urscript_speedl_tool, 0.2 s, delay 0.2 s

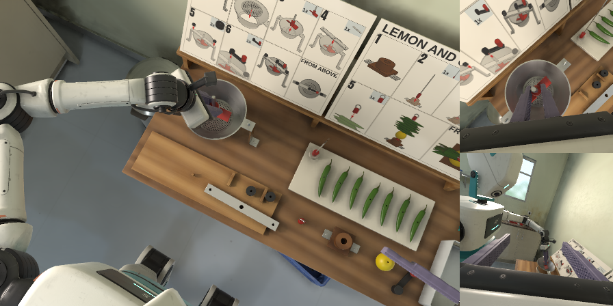R 204 650 -66, -81 7 59, 57 -16 81, 128. L -37 1006 350, 37 91 19, 46 0 -89, 22. Base. Camera 1915, 0 97 22, 100 0 0

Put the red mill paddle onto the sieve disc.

speedl(in_tool([0.000, 0.000, 0.000, 0.00, 0.00, 0.00]), a=5) # right
rq_move(0) # right
speedl(in_tool([-0.018, 0.006, 0.047, 0.00, 0.00, 0.00]), a=5) # left
rq_move(255) # left
set_base([0.000, 0.000, 0.00])
